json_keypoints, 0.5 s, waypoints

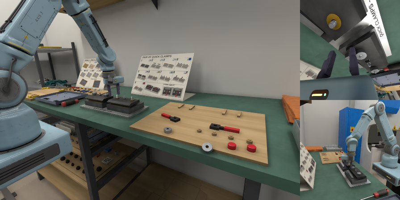R 499 21 78, 0 0 -100, -91 41 0, 37. Base. Camera -60 -630 267, 79 55 -28, 56 -83 -6
{"arm": {"points": [498.6, 20.3, 197.8, 524.8, 9.0, 77.9, 473.0, 32.5, 77.8]}, "base": [0.0, 0.0, 0.000]}

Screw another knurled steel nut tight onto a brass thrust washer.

{"arm": {"points": [466.7, 40.9, 197.8, 492.8, 29.5, 77.8, 440.9, 52.8, 77.8]}, "base": [0.0, 0.1, 0.001]}
